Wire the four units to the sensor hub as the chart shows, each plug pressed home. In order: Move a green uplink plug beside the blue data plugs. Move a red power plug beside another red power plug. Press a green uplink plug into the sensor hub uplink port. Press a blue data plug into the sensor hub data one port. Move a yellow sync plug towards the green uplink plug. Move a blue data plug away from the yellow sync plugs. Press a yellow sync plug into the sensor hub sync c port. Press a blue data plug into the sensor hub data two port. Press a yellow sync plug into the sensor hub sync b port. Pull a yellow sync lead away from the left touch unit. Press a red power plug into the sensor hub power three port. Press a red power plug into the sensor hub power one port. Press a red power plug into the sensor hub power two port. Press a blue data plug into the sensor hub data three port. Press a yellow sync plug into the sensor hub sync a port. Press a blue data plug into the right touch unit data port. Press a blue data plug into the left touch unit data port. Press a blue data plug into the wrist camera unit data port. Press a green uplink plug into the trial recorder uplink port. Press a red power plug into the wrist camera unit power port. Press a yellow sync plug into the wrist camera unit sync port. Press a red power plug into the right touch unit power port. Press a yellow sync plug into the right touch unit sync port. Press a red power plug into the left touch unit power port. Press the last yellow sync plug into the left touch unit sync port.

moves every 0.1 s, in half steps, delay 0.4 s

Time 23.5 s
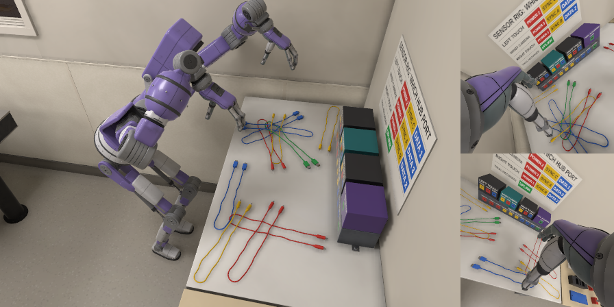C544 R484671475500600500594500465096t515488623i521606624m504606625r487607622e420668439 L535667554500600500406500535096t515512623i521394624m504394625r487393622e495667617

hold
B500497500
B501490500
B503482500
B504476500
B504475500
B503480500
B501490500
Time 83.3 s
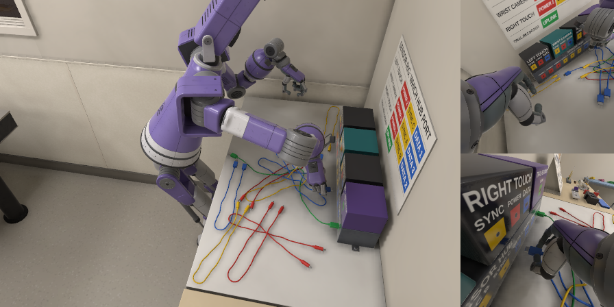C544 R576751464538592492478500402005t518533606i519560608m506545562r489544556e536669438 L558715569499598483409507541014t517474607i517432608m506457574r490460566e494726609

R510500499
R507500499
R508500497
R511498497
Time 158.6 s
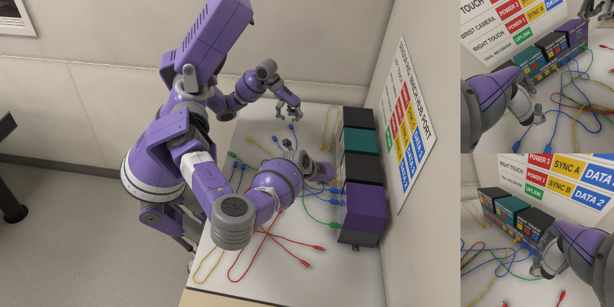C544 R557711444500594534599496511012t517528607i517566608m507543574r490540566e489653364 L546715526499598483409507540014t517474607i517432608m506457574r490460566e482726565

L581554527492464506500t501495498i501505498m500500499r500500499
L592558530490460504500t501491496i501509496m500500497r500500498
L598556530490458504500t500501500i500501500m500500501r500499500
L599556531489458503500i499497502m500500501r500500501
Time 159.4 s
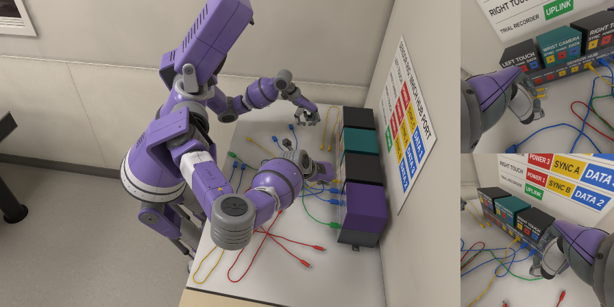C544 R557711444500594534599496511012t517528607i517566608m507543574r490540566e489653364 L570730533501596473400502503004t518467604i518439606m506457573r490460565e485727563

L513540504499490499500
L503524503
hold
hold
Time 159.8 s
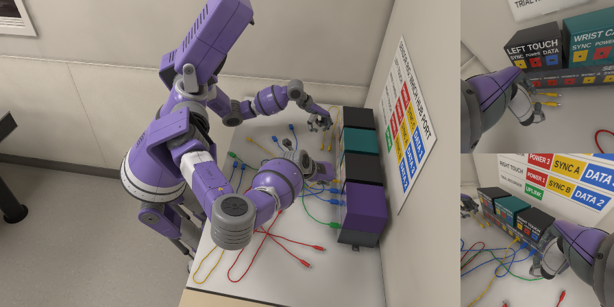C544 R557711444500594534599496511012t517528607i517566608m507543574r490540566e489653364 L584742537505595468402499481010t517471606i517435608m506456574r490460566e490727556

hold
L503504492
L504512484499500499500
L504522479
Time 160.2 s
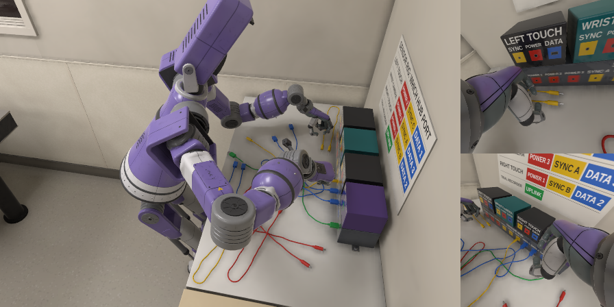C544 R557711444500594534599496511012t517528607i517566608m507543574r490540566e489653364 L585746538507595469402500478010t517471606i517435608m506456574r490460566e488728555

L504528479
L503534480
L503534486
L501532493
L500524497
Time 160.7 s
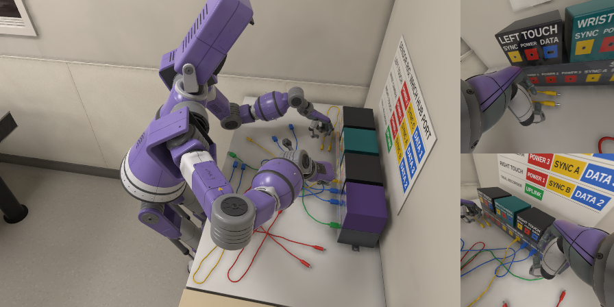C544 R557711444500594534599496511012t517528607i517566608m507543574r490540566e489653364 L586749535507594468402500478010t517471606i517435608m506456574r490460566e488729552

L500516500
L500510500
L501504499
L501502496
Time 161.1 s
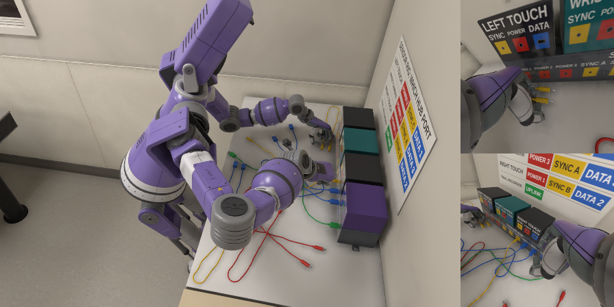C544 R557711444500594534599496511012t517528607i517566608m507543574r490540566e489653364 L586756532507594468402500478010t517471606i517435608m506456574r490460566e487730550

L501500496
L501500493
L501502493
L501502493
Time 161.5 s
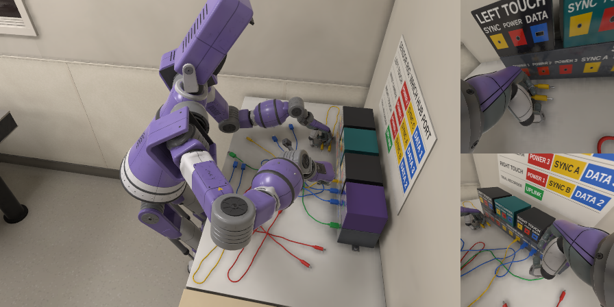C544 R557711444500594534599496511012t517528607i517566608m507543574r490540566e489653364 L586758532507594468402500478010t517471606i517435608m506456574r490460566e487730550

hold
hold
hold
L503502500t500495500i500505500
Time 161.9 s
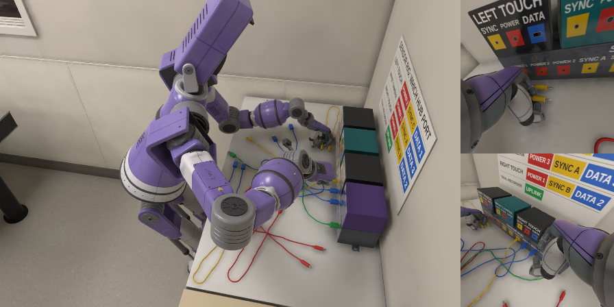C544 R557711444500594534599496511012t517528607i517566608m507543574r490540566e489653364 L587758531507594468402500478010t517471606i517435608m506456574r490460566e487730550

hold
Li501505500
Li501505500
Li501505500
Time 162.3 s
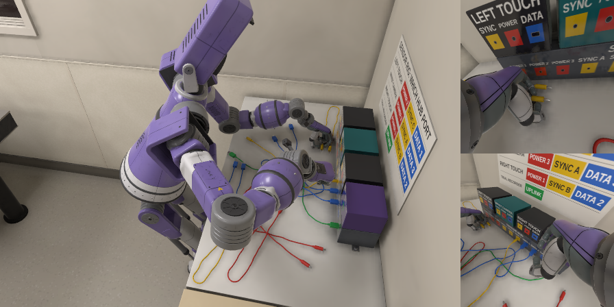C544 R557711444500594534599496511012t517528607i517566608m507543574r490540566e489653364 L587758530507594468402500478010t517471606i517435608m506456574r490460566e487730549

Lt501502500i500501500
L490496501t501493496i501507495m500500499r500500499
L479488504500498500500t502484490i503514489m500500497r500500497
L465470507500496500500t503478486i505520485
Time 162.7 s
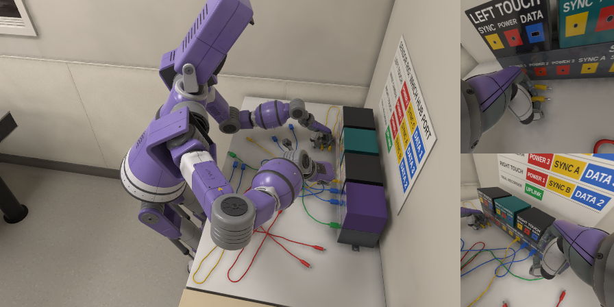C544 R557711444500594534599496511012t517528607i517566608m507543574r490540566e489653364 L587758530507594468402500478003t517467607i518440608m506457574r490460566e487730549

L453448507499492501500i504518487m500500497r500500497
L455418492497480503500t501479488i504520487m500500497r500500497
L465404470496468504500t501480488m500500497e514498489
L476418442494452506500m500500497r500500497e531494477
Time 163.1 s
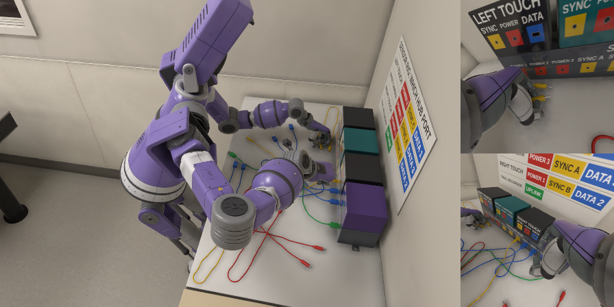C544 R557711444500594534599496511012t517528607i517566608m507543574r490540566e489653364 L584757531508594468403500477000t519465605i519444606m506456572r490460564e484731550

L481448422494440506500i504521485m500500497r500499497e540490469
L484476408492436506500e541488459
L484490408492436506500m500500497r500499498e544484456
L484502405492434503500e542484435
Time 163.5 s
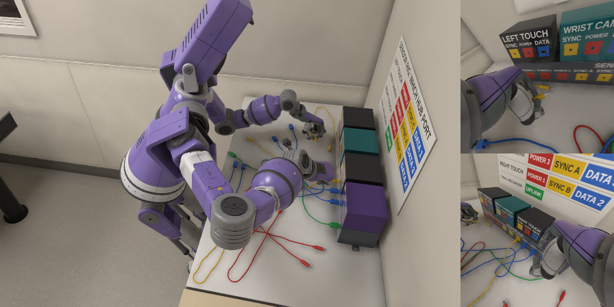C544 R557711444500594534599496511012t517528607i517566608m507543574r490540566e489653364 L577743529511594467406499465000t519464605i519444607m506456569r490460561e483732549

L490510408493436501500t501480486m500499497r500499498e532488411
L504530411492440500500e532482414
L518548419492446500500e538472433
L530560445494460500500e538470465
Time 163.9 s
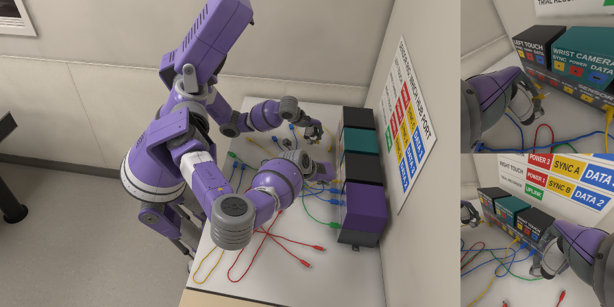C544 R557711444500594534599496511012t517528607i517566608m507543574r490540566e489653364 L573736512521593469430492429000t519464606i519444607m506456566r490459558e491730542

L531558469496476501500e534474486
L525546486497488500500e524484499
L516528493497494500500e513490501
L508512497e506496503
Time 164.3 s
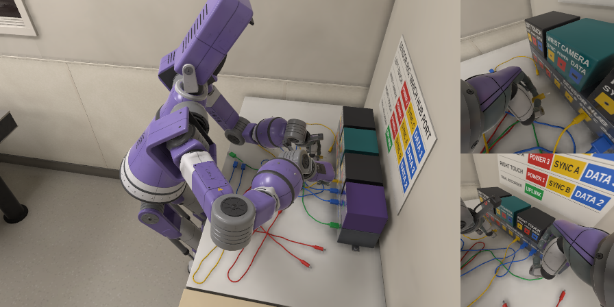C544 R557711443500594534599496511012t517528607i517566608m507543574r490540566e489653364 L574741494533591476467488407000t519464606i519444607m506455563r490458556e498726526

hold
hold
hold
L507500499503502508500e518484501
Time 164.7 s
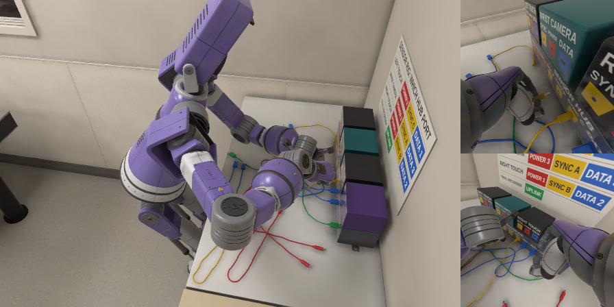C544 R557711444500594534599496511012t517528607i517566608m507543574r490540566e489654364 L579751489536591479479486403000t519464606i519444608m506455563r490458556e503722524

L514502500506506517500e535468501
L520500500504506521500e542458500
L517500500504506521500e540460497
L513500499e528470497
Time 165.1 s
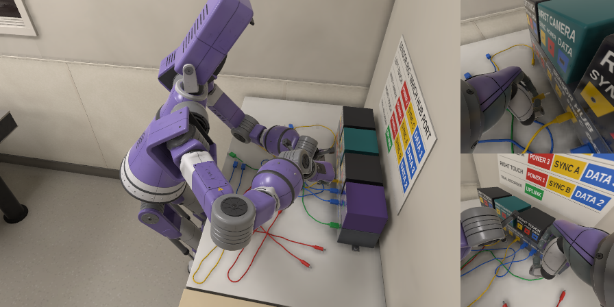C544 R557711444500594534599496511012t517528607i517566608m507543574r490540566e489654364 L580751489535591479479485403000t519464606i519444608m506455563r490458556e504721524

L508500497501502504500e518480501
L508498497e511486503
L508500497e511488503
L510498499e511488500
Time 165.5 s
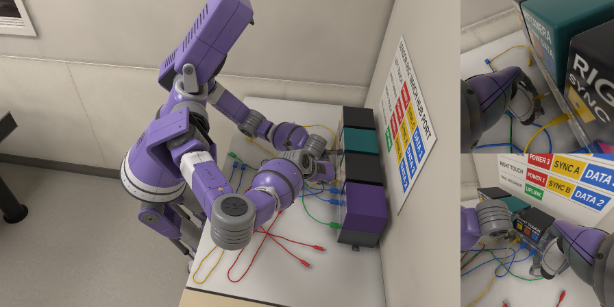C544 R557711444500594534599496511012t517528607i517566608m507543574r490540566e489653364 L583752489523595481477486404000t519464606i519444608m506455563r490458556e511715524

L510498499500500500500e510488501
hold
hold
hold
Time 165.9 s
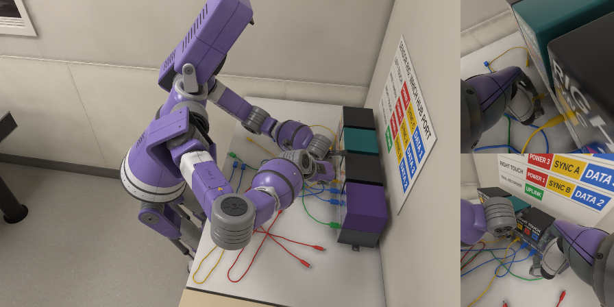C544 R557711444500594534599496511012t517528607i517566608m507543574r490540566e489653364 L584752489520596481476486404000t519464606i519444608m506455563r490458556e514711524

L507498496500490500500e510486490
L514498494500482500500e518472479
L518496493499478499500e520468475
L520496494499482499500e517470475
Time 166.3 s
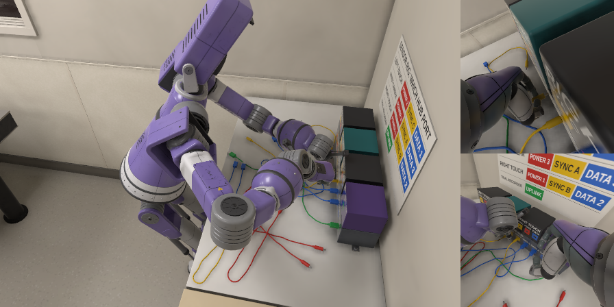C544 R557711444500594534599496511012t517528607i517566608m507543574r490540566e489653364 L585752489520596482477486404000t519464606i519444608m506455563r490458556e515710524

L521496496499490499500e514474480
L524496496t503480487i505521483r500499500e513476484
Le510482490
L513496496501500499500
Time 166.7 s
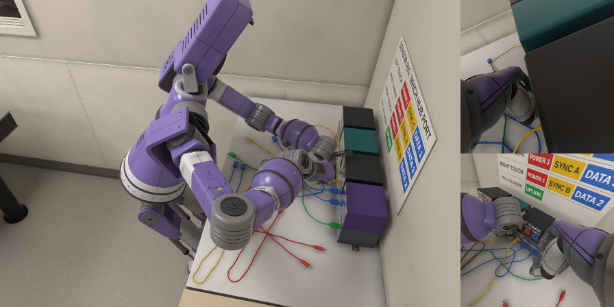C544 R557710444500594534599496511012t517528607i517566608m507543574r490540566e489653364 L587752488522596484487486402000t517464606i519444608m506455563r490458556e517706521

Lt506480486i505521484
hold
hold
L504496499t503489494i502512493
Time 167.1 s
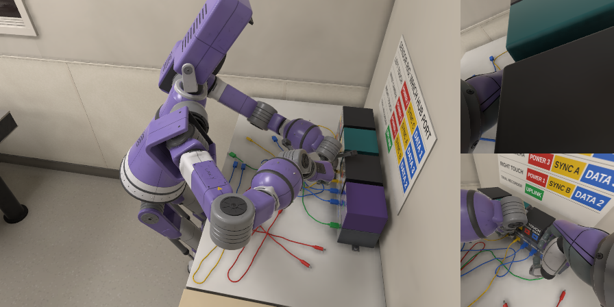C544 R556710444500594534599496511012t517528607i517566608m507543574r490540566e489653364 L589752488522596484492486401000t515463605i519444608m506455563r490457556e519702519

L497496500t499500500i500501500e503502514
Lt499501500i499499500
L499496499t499502499i497499499
L496492499500500500500t500502499i499498499
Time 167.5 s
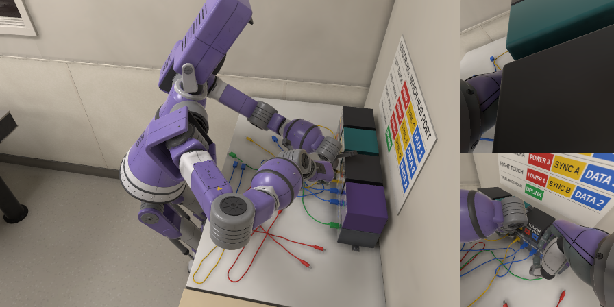C544 R557710444500594534599496511012t517528607i517566608m507543574r490540566e489653364 L589752488523596485492487401000t515464606i520444608m506455563r490457556e519703519

L492484500500500497500t500503500i499498499e504496516
L483468503503500494500t501504501i499495500m500501504r500501504e509490528
L473456507507500496500t502503501i499495499m500502507r500502506e510490533
L466452506508500497500i499497500m500501509r500503507e516478535
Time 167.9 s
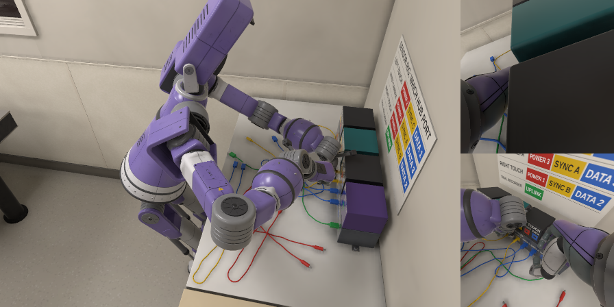C544 R557711443500594534599496511012t517528607i517566608m507543574r490540566e489654364 L588751488523596485491487401002t514466605i519441608m506455563r490457556e520703521

L463452506510500496500t502500500i500499500r500501505e533440544
L462452507510500496500i500501500m500499504r500501504e543408545
L459458513513498499500t501500500m500500502e540400534
L460462511511498500500m500500502r500500502e528410520
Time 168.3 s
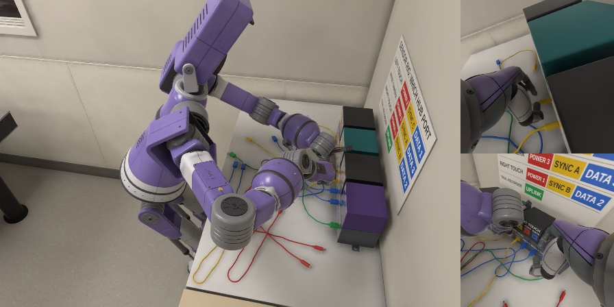C544 R557711444499594534599496511012t517528607i517566608m507543574r490540566e489654364 L583743489526596488491490401008t516469606i518436608m506457569r490459562e522700527

L473476507507498501500e516444507
L490490504
hold
L500498500501500501500
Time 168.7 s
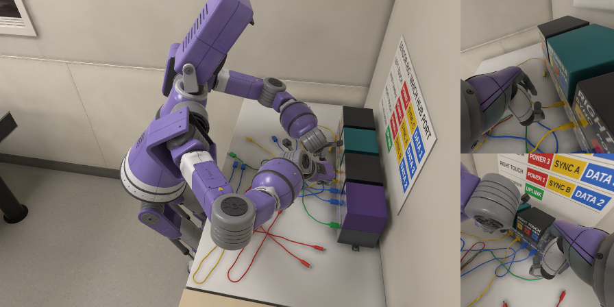C544 R557711444499594534599496511012t517528607i517566608m507543574r490540566e489653364 L576735491530595495491498400007t517469606i518437608m506457573r490460565e528686534

hold
hold
L507500516500512500500t500498500i500502500
L516502538499526501500t500497499i500503499
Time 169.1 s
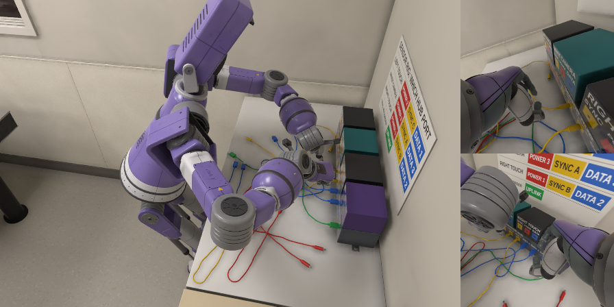C544 R557711444500594534599496511012t517528607i517566608m507543574r490540566e489653364 L574733492529596497492500400007t517469606i518437608m506457574r490460566e530679535

L528506571499538501500t500499500i500501500
L538508595500546500500t501497499i501503499m500500499r500500499e482476615
L545506610500548500500t500500501i500500501m500499500r500501500e471470623
L544506612500546503500r500501500e459474617
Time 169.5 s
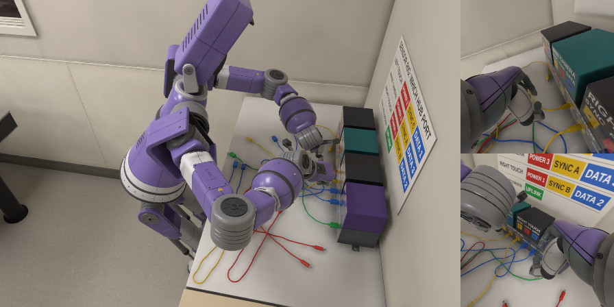C544 R557711443500594534599496511012t517528607i517566608m507543574r490540566e489653364 L575733495529596495483500401005t517468606i518438608m507457574r490460566e530678540

L547506614500546503500m500500501r500500501e449478610
L545506610500546500500t500501500e445482598
L547504614500548500500e442484589
L547508614500548500500e445488575
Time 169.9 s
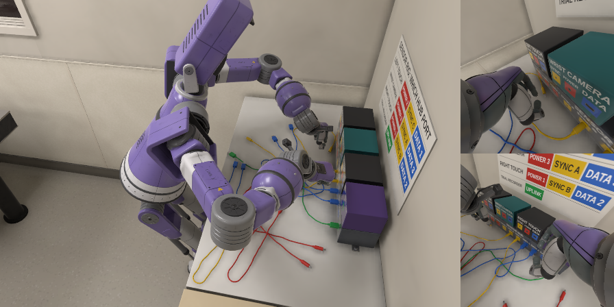C544 R557710444500594534599496511012t517528607i517566608m507543574r490540566e489654364 L584734516524596487452500412004t518467606i518439608m507456574r490460566e524673564

L547514614500548500500
L545518610500546500500
L538530592500540500500
L531538571500534500500
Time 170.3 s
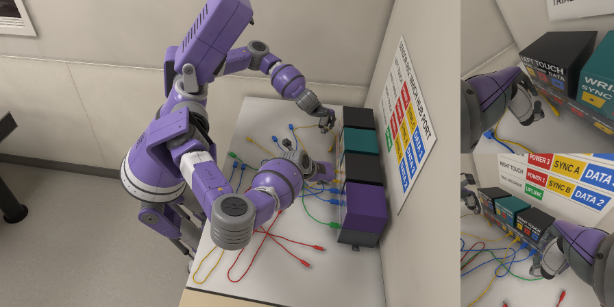C544 R557711444500594534599496511012t517528607i517566608m507543574r490540566e489654364 L593736538518596480425500433005t518468606i518439608m507457574r490460567e513670582

L517540540500522500500
L510536521501512499500
L503522506
L501508501500502500500
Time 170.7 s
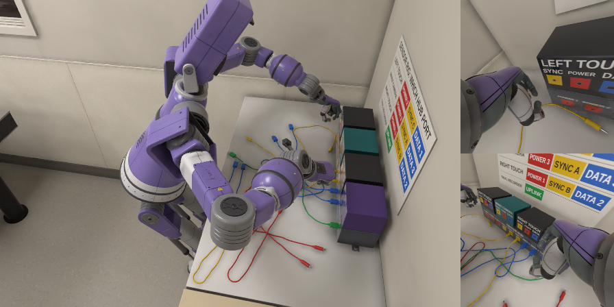C544 R557711444500594534599496511012t517528607i517566608m507543574r490540566e489654364 L600740555511597476410499456005t518468606i518439608m507457574r490460567e508670587

hold
hold
L503506494499500499500
L506516489499504499500
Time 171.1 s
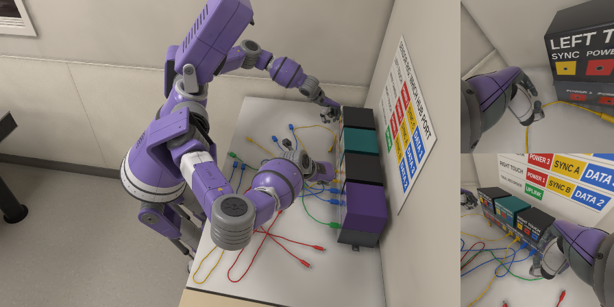C544 R557711444500594534599496511012t517528607i517566608m507543574r490540566e489654364 L602746560509597476407500463005t518468606i518439608m507457574r490460567e508674587

L507526484500506500500e513508484
L507532484500506500500e516510482
L507534487
L504538490500502500500
